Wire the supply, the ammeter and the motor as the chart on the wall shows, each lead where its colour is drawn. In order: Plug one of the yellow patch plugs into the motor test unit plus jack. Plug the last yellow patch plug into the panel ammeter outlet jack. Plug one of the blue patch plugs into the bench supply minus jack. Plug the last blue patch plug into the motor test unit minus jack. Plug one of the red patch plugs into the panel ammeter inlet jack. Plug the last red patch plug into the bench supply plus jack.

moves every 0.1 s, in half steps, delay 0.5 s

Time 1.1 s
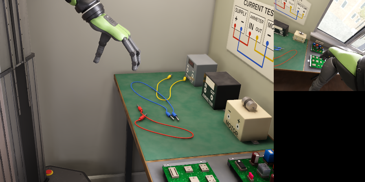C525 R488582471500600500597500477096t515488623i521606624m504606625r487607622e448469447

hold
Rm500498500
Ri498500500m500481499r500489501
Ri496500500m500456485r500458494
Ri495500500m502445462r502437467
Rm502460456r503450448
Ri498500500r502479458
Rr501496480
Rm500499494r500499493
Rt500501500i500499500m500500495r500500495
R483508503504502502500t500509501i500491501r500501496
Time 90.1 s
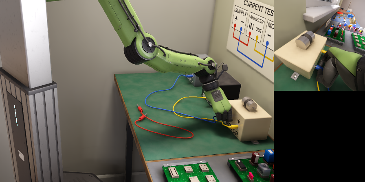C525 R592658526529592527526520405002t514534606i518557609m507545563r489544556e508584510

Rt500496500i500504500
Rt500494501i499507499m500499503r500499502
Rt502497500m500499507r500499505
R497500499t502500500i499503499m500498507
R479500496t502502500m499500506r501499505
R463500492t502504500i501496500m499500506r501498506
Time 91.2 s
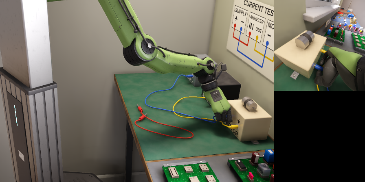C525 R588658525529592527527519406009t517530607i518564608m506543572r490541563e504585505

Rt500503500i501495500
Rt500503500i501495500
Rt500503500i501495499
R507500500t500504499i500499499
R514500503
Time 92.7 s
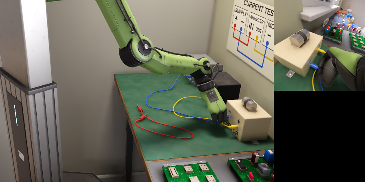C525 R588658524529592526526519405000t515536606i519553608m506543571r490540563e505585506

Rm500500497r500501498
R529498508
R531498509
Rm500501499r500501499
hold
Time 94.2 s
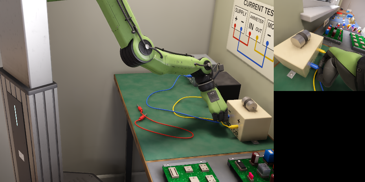C525 R588658525529592527526519405000t515537606i519553609m506545563r490543556e504585505

Rt500496500i499504500m500500502
R497498499500498500500m500500502
R487490498499494498500i500499500
R476480496498488497500
R458474497495478496500
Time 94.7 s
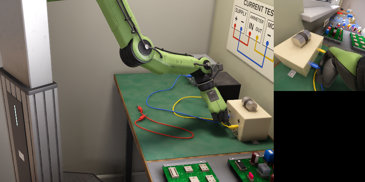C525 R588657525529592527527519406010t517529606i517565608m506544572r490540565e504585506

R439472500493464497500
R414476513493444497500
R394482525493428500500
R383490534494422501500
R381498540497424502500
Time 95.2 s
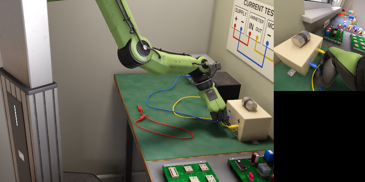C525 R585655525529592527533517407013t517527606i517567608m506544574r490540566e499585498

R383504543499426503500
R381508543500428500500
R380510541502428496500
R380510538505430492500
R389510533504438488500
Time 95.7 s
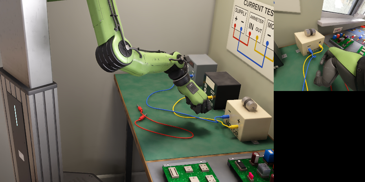C525 R559649530512593534579512440013t517527606i517567608m506544574r490540566e482578477

R404510526504446484500
R427514519503456482500
R451516511501468483500
R473510505503484489500
hold
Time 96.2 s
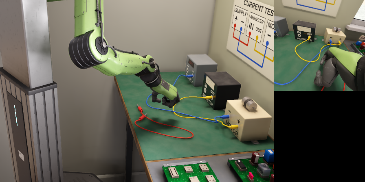C525 R528651540492593535600508500013t517527606i517567608m506544574r490540566e463573470

R499500498500500500500
hold
R500500500500500500500
hold
R498500501
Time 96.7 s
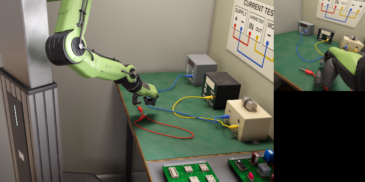C525 R514654544494594535595495530013t517527606i517567608m506544574r490540566e453573471

R496508512500502500500
R493518523503504501500
R492528529503506501500
R493534527501506502500
R494536520499504503500
R497534514498504501500
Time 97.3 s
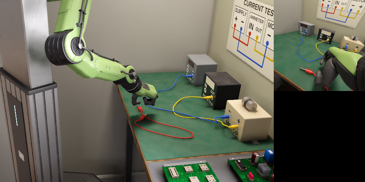C525 R513655545494594535595495529013t517527606i517567608m506544574r490540566e452574472

R498528508498502501500
R499522505498502501500t500504500i500496500
R499518503t500505500i500495500
R500512500i500495500
Ri500495500
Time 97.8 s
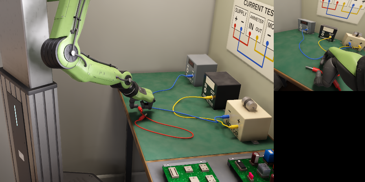C525 R512664551495593535597496525013t517527606i517567608m506544574r490540566e447582483

R500502500t500502500i501495500
Ri501495500
Rt500503501i501495500
Rt500501499i500497498
Rt501507497i501492495m500500498r500500497
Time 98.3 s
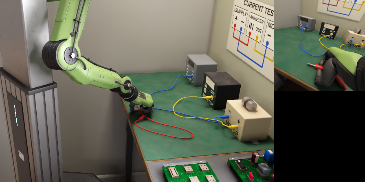C525 R512667552494594535597497524006t517531606i518561608m506544574r490540566e447583486

R500502500t502513493i503488492m500500497
R500494500m500500497r500500497
R500482500t501508496i502493496m500500497r500500497
R501468502501502502500t500504498i501495498m500500497r500500497
R504454502502504503500i501495497m500500497r500500497
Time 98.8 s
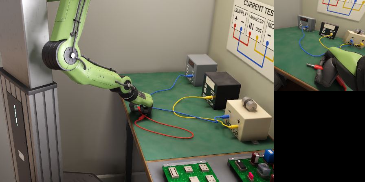C525 R512668552494594535597497524003t518533606i519557608m506544574r490540566e447583486

R510436505504508507500m500500497r500501497
R516422511506514510500m500500497
R532414522512528516500m500500497r500501497
R550418535516546523500t500505497i501493496m500500497
R570436546519564528500t500506496i501492495r500501498
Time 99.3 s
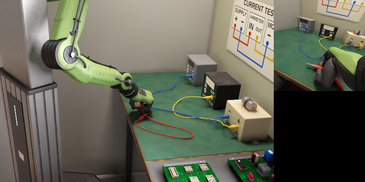C525 R512661552493593536597498523002t518534606i519557608m507544568r490540560e447581482

R586458553520576530500t500508496i502491495m500501498
R597484555522580531500t500509495i502489494r500502499
R602508555520582532500t501511494i503488493
R601528553518580533500t502512493i503487492
R594544550514576534500
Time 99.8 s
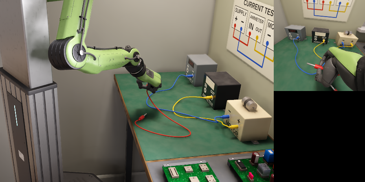C525 R525640561494585551597517483001t518534606i518557607m507544564r490542556e456582481

R585554544510570531500t501514492i503485492
R575556538506562529500
R562550528500548523500
R552540520499536517500
R543530513498526513500
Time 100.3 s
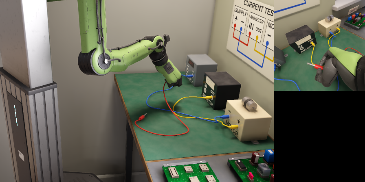C525 R549644575510577563559546434001t518534605i519557607m507545563r490543556e474596510

R534520510498518508500
R519508505498510504500
R507502500t502514493
Rt501509496i502490495
Rt500507497i501492496
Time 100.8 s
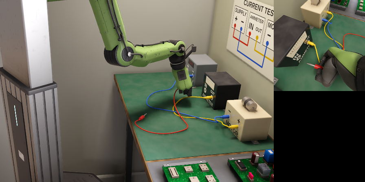C525 R566657583521579558515555418001t518534606i519556608m507545563r490543556e492595532

hold
hold
R500500500500500500500
hold
R513500502500506500500
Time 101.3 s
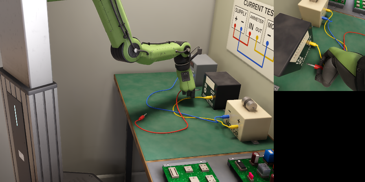C525 R568658583521580557512555418002t517534606i520556608m507545563r490543556e495593535

R525502506501512502500
R527502507499510503500
R522500505
R518498503
R514498501
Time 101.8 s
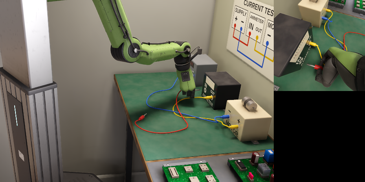C525 R570658584523580556510555417002t517534607i518556608m507545563r490543556e496593535

hold
R503500501
R501500502500500500500t502508496i502491495
Rt501508496
R500500500i502492496
